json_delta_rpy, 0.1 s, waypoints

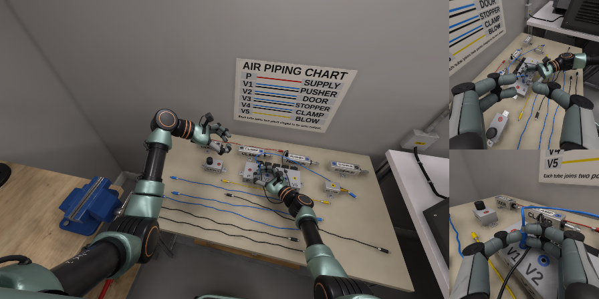R 644 -93 65, 78 60 -19, 61 -79 1, 3, tips 0 -12 131, 12 8 131, -12 9 133. L 609 37 266, 23 -84 -50, -96 -26 0, 22, tips 0 20 129, 12 -19 131, -12 -19 131. Base. Camera 132 9 770, 66 6 -75, 10 -100 0

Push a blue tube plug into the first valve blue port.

{"right": {"position": {"x": -8.9, "y": -1.7, "z": -10.5}, "rotation": {"roll": -0.2, "pitch": 0.9, "yaw": 0.0}, "grip": 0.00, "thumb": {"thumb_x": 0.0, "thumb_y": 18.5, "thumb_z": -14.6}, "index": {"index_x": 0.0, "index_y": -16.1, "index_z": -9.6}, "middle": {"middle_x": 0.0, "middle_y": -17.3, "middle_z": -11.7}}, "left": {"position": {"x": 0.4, "y": -0.5, "z": 0.1}, "thumb": {"thumb_x": 0.0, "thumb_y": 0.0, "thumb_z": -0.4}, "index": {"index_x": 0.0, "index_y": 0.1, "index_z": 0.1}, "middle": {"middle_x": 0.0, "middle_y": 0.1, "middle_z": 0.1}}, "base": {"forward": 0.1, "left": -0.3, "turn_left": 0.0}}
